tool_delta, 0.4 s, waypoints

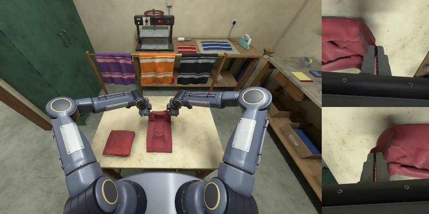R 64 674 514, -20 94 28, -2 28 -96, 2. L -85 675 515, 21 94 27, 2 -28 96, 4. Base. Head 0 50. Camera 1600, 0 77 64, 100 0 0

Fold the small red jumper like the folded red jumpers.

R499508493504500499498 L499491494497500501498 B500500500 E500500
